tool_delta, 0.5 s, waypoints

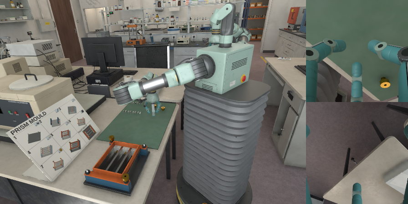R 442 319 1380, 0 100 0, -99 0 12, 142, tips 0 -82 147, 71 41 147, -71 41 147. L -35 608 1067, 0 100 0, -91 0 42, 39, tips 0 28 146, 24 -14 147, -24 -14 146. Base. Camera 692, -3 44 90, 100 6 0

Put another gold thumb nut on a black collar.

R499499500 L326497519500499434499t500500500i500500500m500500500 B500500500
